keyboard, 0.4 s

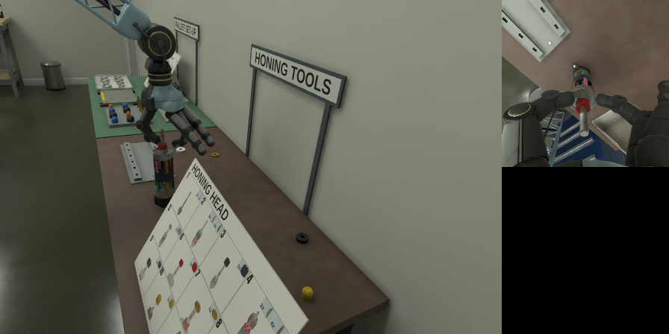R -210 388 806, 5 100 -1, 96 -5 -27, 34, tips 0 -30 158, 30 123 158, 0 28 160, -30 123 158. Camera 580, 4 48 88, 100 -9 0

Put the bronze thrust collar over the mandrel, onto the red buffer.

> d23 f27 w64 i1 e3
